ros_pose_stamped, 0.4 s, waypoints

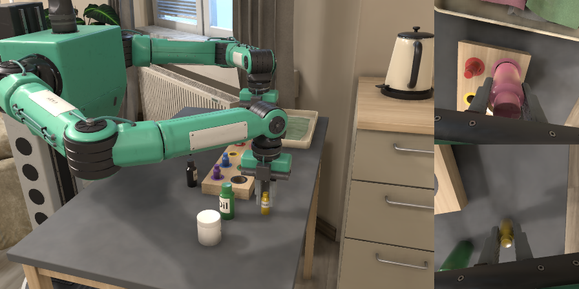R 707 -204 838, 0 0 -100, 100 1 0, 20. L 620 109 896, -1 -1 -100, 100 0 -1, 41. Base. Camera 863 -1016 1355, -29 87 -41, 95 31 -4
right_pose: {position: {x: 0.7073, y: -0.2041, z: 0.8376}, orientation: {x: 0.705, y: 0.709, z: -0.001, w: 0.001}}
right_gripper: {position: 0.0199}
left_pose: {position: {x: 0.6204, y: 0.1094, z: 0.8955}, orientation: {x: 0.706, y: 0.708, z: -0.005, w: 0.002}}
left_gripper: {position: 0.0415}
base: {forward: 0.0000, left: 0.0000, turn_left: 0.000}

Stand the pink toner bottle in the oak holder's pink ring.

right_pose: {position: {x: 0.7072, y: -0.2041, z: 0.8375}, orientation: {x: 0.705, y: 0.709, z: -0.001, w: 0.002}}
right_gripper: {position: 0.0151}
left_pose: {position: {x: 0.6202, y: 0.1078, z: 0.8943}, orientation: {x: 0.706, y: 0.708, z: -0.005, w: 0.001}}
left_gripper: {position: 0.0355}
base: {forward: -0.0001, left: 0.0001, turn_left: 0.000}
